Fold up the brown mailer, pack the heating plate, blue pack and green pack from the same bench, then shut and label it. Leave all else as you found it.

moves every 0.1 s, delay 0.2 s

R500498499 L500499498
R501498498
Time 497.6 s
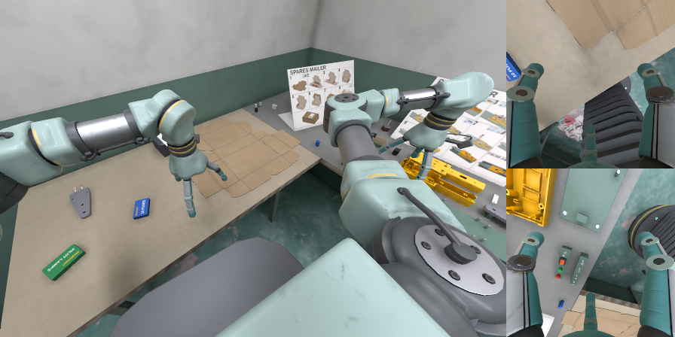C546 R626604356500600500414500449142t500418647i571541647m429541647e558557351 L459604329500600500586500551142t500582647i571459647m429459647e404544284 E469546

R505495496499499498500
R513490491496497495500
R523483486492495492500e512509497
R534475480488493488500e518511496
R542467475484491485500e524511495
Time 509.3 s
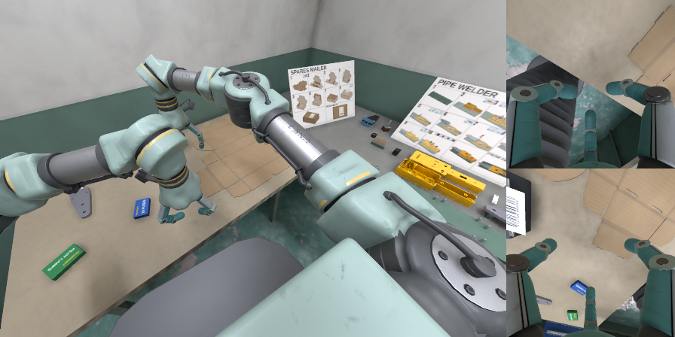C546 R436601374500600500556500417111t500437646i555532647m445532646e498542339 L459603309496599510468489594045t500532635i526485633m474485633e397555279 E469546

L500498489502479500500t500499499i498501499m502501499
L501498491501485500500t500501499i504498502m496498502
L501499495
L501499498500498500500
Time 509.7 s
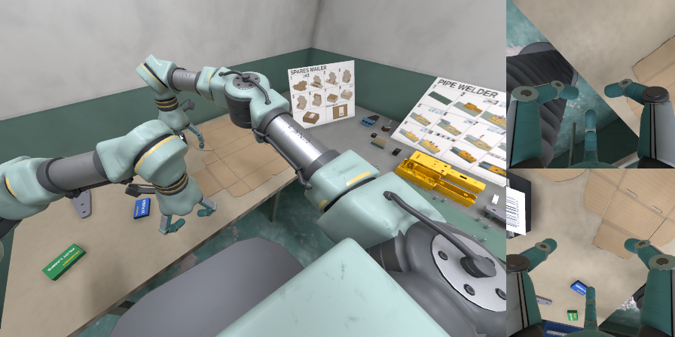C546 R436601374500600500556500417111t500437646i555532647m445532646e498542339 L459603306493599510445488583042t500530633i525486632m475486632e398556279 E469546

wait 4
L500498498
R502499498
L501498498
hold
hold
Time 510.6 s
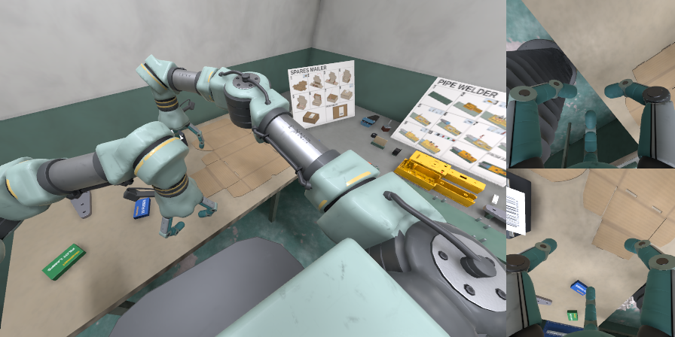C546 R436601374500600500556500417111t500437646i555532647m445532646e498542339 L459603305493599510445488582044t500530633i526485633m474485633e398556279 E469546

hold
R502499498 L500499499
R502503498e495508498 L500504499e499509499
R502512498e495516498 L500512499e499517499
R501521498e494525497 L500521499e499526499
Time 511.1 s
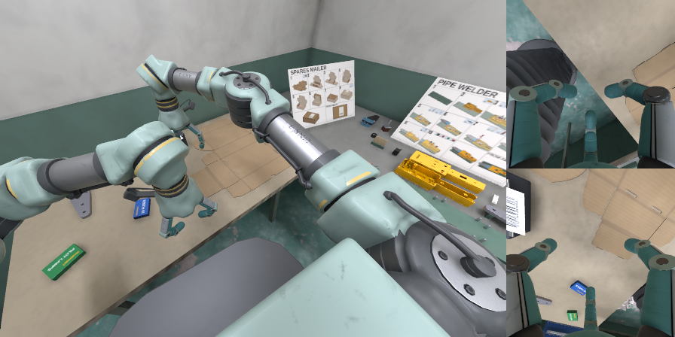C546 R437601374500600500556500417111t500437646i555532647m445532646e499542339 L459603305493599510445488582044t500530633i526485633m474485633e398556280 E469546

R501527498e495530497 L500526499e499529499
R501527498e495531497 L501527499e499530499
R501524498e495528498 L501524499e499526499
R501515498e495521498 L501516499e499518499
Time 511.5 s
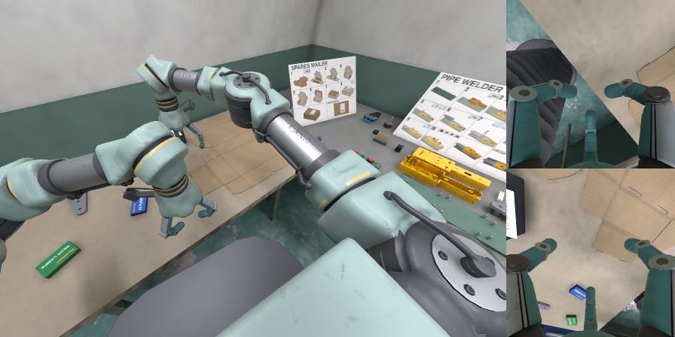C546 R437601374500600500556500417111t500437646i555532647m445532646e498542339 L459603305493599510445488582044t500530633i526485633m474485633e398557279 E469546

Re496510497
R502501498
hold
hold
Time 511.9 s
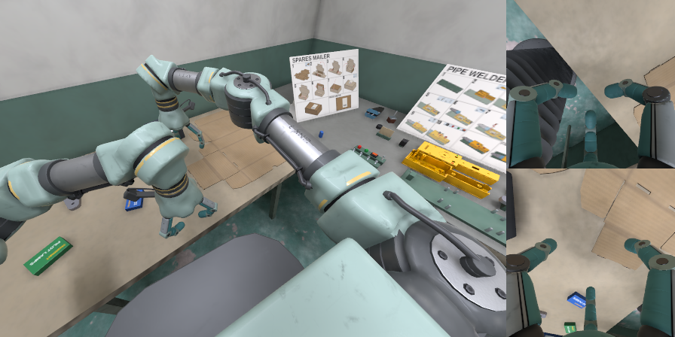C546 R436601374500600500556500417111t500437646i555532647m445532646e498542339 L459603305493599510445488582044t500530633i526485633m474485633e398557280 E469546

hold
E501500
R501499498 E516504
E544511
E573518
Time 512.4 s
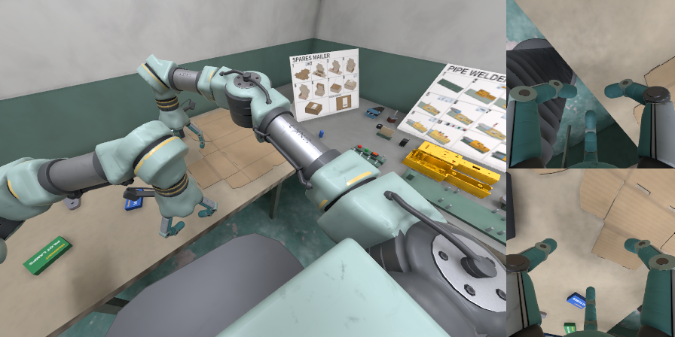C546 R438601375500600500555500416111t500437646i555532647m445532646e500542339 L460603306493599510446488583044t500530633i526485633m474485633e398557281 E470546

E589521
E582520
E556513
hold
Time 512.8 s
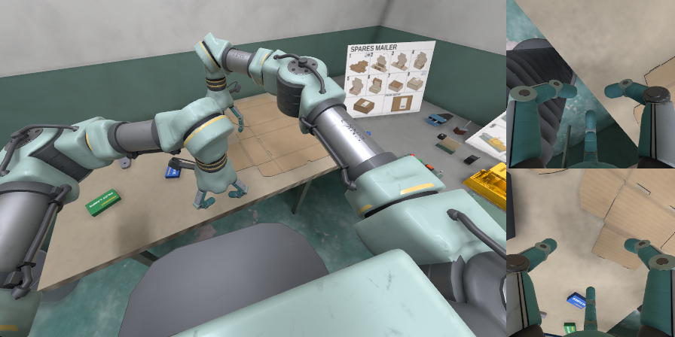C551 R492599388500600500523500403111t500437646i555532647m445532646e537540333 L489601316497599512478488597044t500530633i526485633m474485633e422555314 E490551

hold
hold
hold
hold
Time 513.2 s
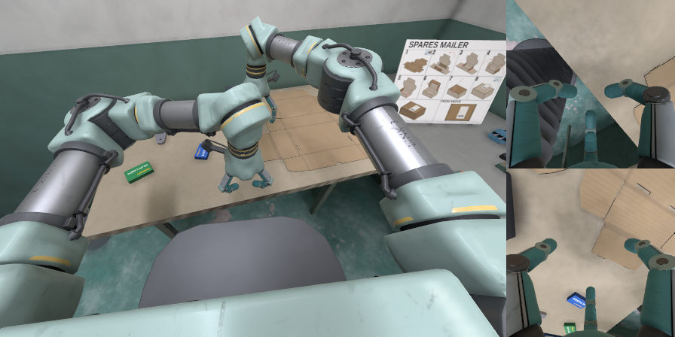C552 R502599388500600500516500401111t500437646i555532647m445532646e544540331 L494601317498599512484488598044t500530633i526485633m474485633e428555319 E494552

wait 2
B501495501
B503485502
B505473504
B507462505
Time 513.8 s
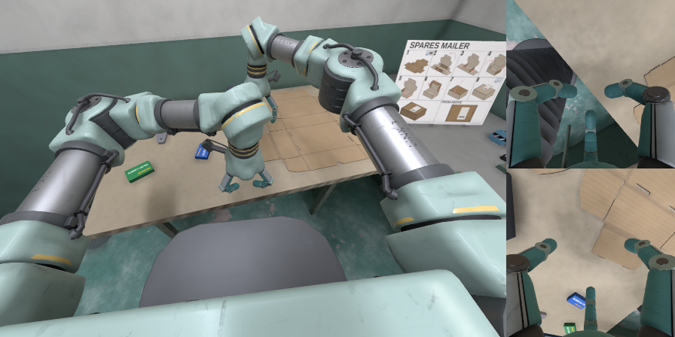C552 R503598389501600500516500401111t500437646i555532647m445532646e546540331 L495601317499599512484488598044t500530633i526485633m474485633e429555319 E494552

B509453507
B511445508
B512439509
B512435509
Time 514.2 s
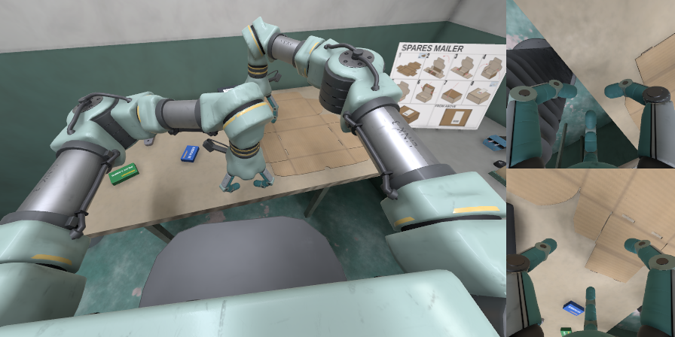C552 R503599389500600500516500401111t500437646i555532647m445532646e545540331 L495601317498599512484488598044t500530633i526485633m474485633e428555319 E494552

B513433510
B513432510
B513432510
B512435509
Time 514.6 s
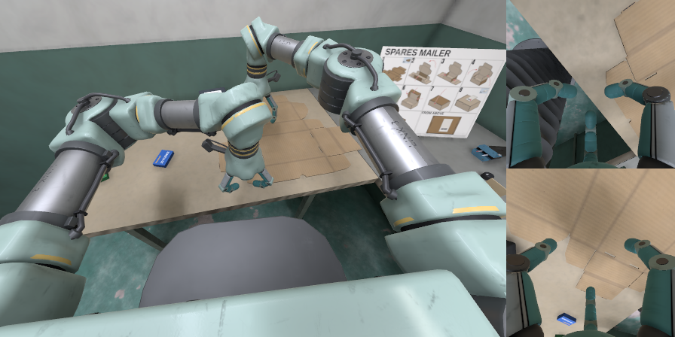C552 R502599389500600500516500401111t500437646i555532647m445532646e544540331 L494601317498599512484488598044t500530633i526485633m474485633e428555319 E494552

B511440509
B510448508
B509456506
B507466505
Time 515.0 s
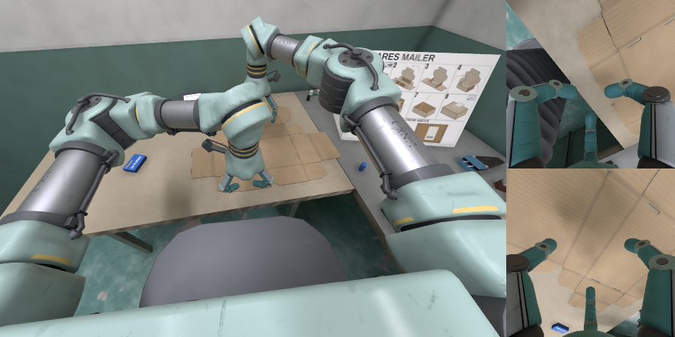C552 R502599388500600500516500401111t500437646i555532647m445532646e543540330 L494601316498599512484488598044t500530633i526485633m474485633e426555318 E494552

B504476504
B502488502
hold
hold
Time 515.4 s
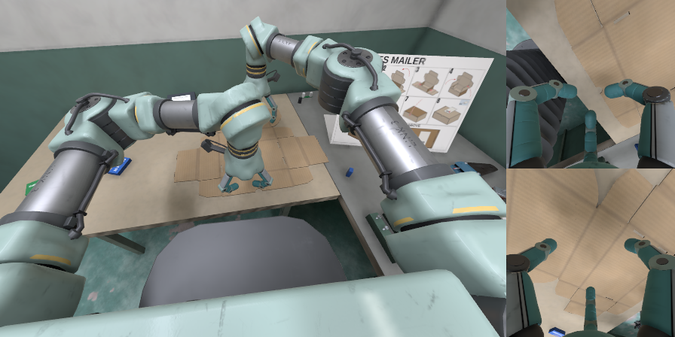C552 R501599388500600500516500401111t500437646i555532647m445532646e542540330 L493601316498599512484488598044t500530633i526485633m474485633e426555318 E494552

hold
hold
R503499499500501500500
hold
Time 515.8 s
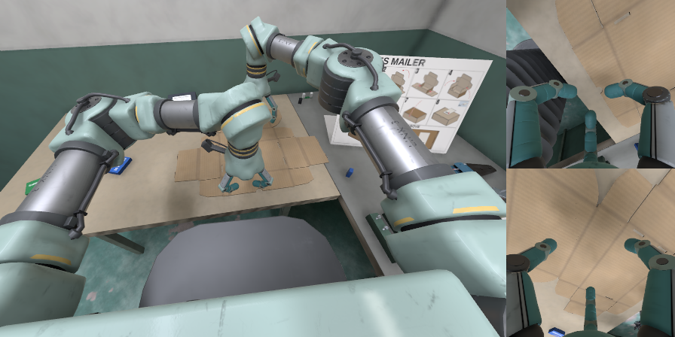C552 R502599388500600500516500401111t500437646i555532647m445532646e544540331 L494601317498599512484488598044t500530633i526485633m474485633e428555319 E494552

hold
hold
R500510498 L499511500
R500522499 L499523501
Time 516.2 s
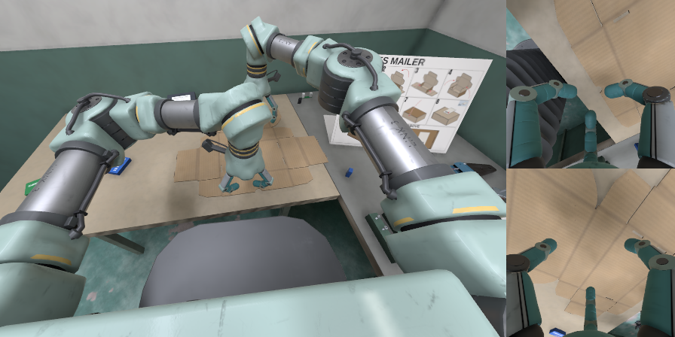C552 R502599389500600500515500401111t500437646i555532647m445532646e544540331 L494601317498599512484488598044t500530633i526485633m474485633e428555319 E494552

R500532499 L499533502
R500532499 L499532503
R499522498 L499522502
R500510498 L499511500
